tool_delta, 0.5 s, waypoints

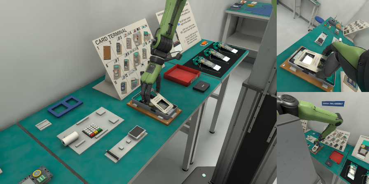R 63 553 772, 6 100 -2, -61 2 -79, 66, tips 15 6 124, 24 88 125, 6 85 125, -10 41 65. Base. Camera 1443, 0 57 82, 100 0 0

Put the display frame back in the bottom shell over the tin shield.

R500499503500500500485t501504500i500496500m500500500r500500500
